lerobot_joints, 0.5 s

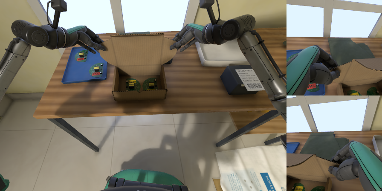R joints 48 30 -32 99 52 -62 53, 606 -57 947, 2 68 -74, 100 -4 -1, 0, tips 15 40 124, 21 53 126, 4 54 125, -12 54 122, -27 50 109. L joints 26 47 -9 113 55 -61 56, 568 215 953, 19 -66 -73, -96 -28 0, 0, tips 15 -40 124, 21 -54 125, 4 -54 125, -13 -53 122, -28 -51 109. Torso joints 226. Base. Head 6 47. Camera 141 8 1265, 56 7 -82, 10 -99 -1
{"right_j1.pos": 48.0, "right_j2.pos": 30.4, "right_j3.pos": -31.7, "right_j4.pos": 98.7, "right_j5.pos": 51.9, "right_j6.pos": -62.4, "right_j7.pos": 52.8, "right_grip.pos": 0, "right_thumb_x.pos": 15.4, "right_thumb_y.pos": 39.7, "right_thumb_z.pos": 123.9, "right_index_x.pos": 20.7, "right_index_y.pos": 52.8, "right_index_z.pos": 125.6, "right_middle_x.pos": 4.0, "right_middle_y.pos": 54.2, "right_middle_z.pos": 124.7, "right_ring_x.pos": -12.4, "right_ring_y.pos": 54.1, "right_ring_z.pos": 121.9, "right_little_x.pos": -27.5, "right_little_y.pos": 50.5, "right_little_z.pos": 109.1, "left_j1.pos": 26.3, "left_j2.pos": 47.1, "left_j3.pos": -9.1, "left_j4.pos": 113.0, "left_j5.pos": 55.3, "left_j6.pos": -60.9, "left_j7.pos": 56.5, "left_grip.pos": 0, "left_thumb_x.pos": 15.4, "left_thumb_y.pos": -39.9, "left_thumb_z.pos": 124.2, "left_index_x.pos": 20.5, "left_index_y.pos": -53.5, "left_index_z.pos": 125.0, "left_middle_x.pos": 3.7, "left_middle_y.pos": -53.7, "left_middle_z.pos": 125.4, "left_ring_x.pos": -13.0, "left_ring_y.pos": -53.1, "left_ring_z.pos": 121.8, "left_little_x.pos": -27.9, "left_little_y.pos": -50.7, "left_little_z.pos": 109.3, "t1.pos": 225.8, "forward.pos": 0.0, "left.pos": 0.0, "turn_left.pos": 0.0, "pan.pos": 5.8, "tilt.pos": 47.0}

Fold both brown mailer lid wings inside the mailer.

{"right_j1.pos": 42.3, "right_j2.pos": 27.4, "right_j3.pos": -33.6, "right_j4.pos": 111.3, "right_j5.pos": 23.0, "right_j6.pos": -71.7, "right_j7.pos": 82.6, "right_grip.pos": 0, "right_thumb_x.pos": 16.4, "right_thumb_y.pos": 53.0, "right_thumb_z.pos": 118.6, "right_index_x.pos": 20.2, "right_index_y.pos": 45.6, "right_index_z.pos": 123.0, "right_middle_x.pos": 4.1, "right_middle_y.pos": 51.6, "right_middle_z.pos": 123.1, "right_ring_x.pos": -12.0, "right_ring_y.pos": 51.3, "right_ring_z.pos": 120.9, "right_little_x.pos": -27.5, "right_little_y.pos": 50.4, "right_little_z.pos": 109.1, "left_j1.pos": 22.1, "left_j2.pos": 41.8, "left_j3.pos": -11.3, "left_j4.pos": 125.4, "left_j5.pos": 25.4, "left_j6.pos": -72.5, "left_j7.pos": 85.5, "left_grip.pos": 0, "left_thumb_x.pos": 16.4, "left_thumb_y.pos": -54.3, "left_thumb_z.pos": 119.3, "left_index_x.pos": 20.1, "left_index_y.pos": -47.4, "left_index_z.pos": 122.6, "left_middle_x.pos": 4.7, "left_middle_y.pos": -49.6, "left_middle_z.pos": 123.4, "left_ring_x.pos": -11.9, "left_ring_y.pos": -49.8, "left_ring_z.pos": 120.6, "left_little_x.pos": -27.8, "left_little_y.pos": -51.4, "left_little_z.pos": 109.3, "t1.pos": 225.8, "forward.pos": 0.0, "left.pos": 0.0, "turn_left.pos": 0.0, "pan.pos": 5.8, "tilt.pos": 47.0}
